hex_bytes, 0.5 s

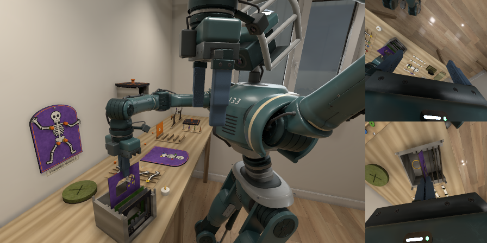R -180 331 513, 0 100 0, 84 0 -54, 1. L 40 63 292, 0 100 0, 13 0 -99, 110. Base. Camera 537, 1 29 96, 100 -3 0

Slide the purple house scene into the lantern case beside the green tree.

80080185B800800800FEE800800800800800800000800800800
